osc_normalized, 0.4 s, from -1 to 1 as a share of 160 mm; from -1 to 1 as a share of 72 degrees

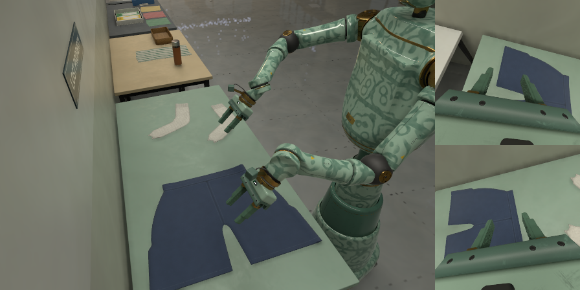R 630 -66 1108, 68 17 -71, 24 -97 0, 60. L 646 370 1112, 69 17 -70, 23 -97 -1, 60. Base. Camera 720 908 1791, -5 -78 -63, -100 9 -3

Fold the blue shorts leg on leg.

[0.003, 0.005, -0.222, 0.000, 0.000, 0.000, -0.09, 0.002, 0.000, -0.220, 0.000, 0.000, 0.000, -0.09, 0.000, 0.000, 0.000]
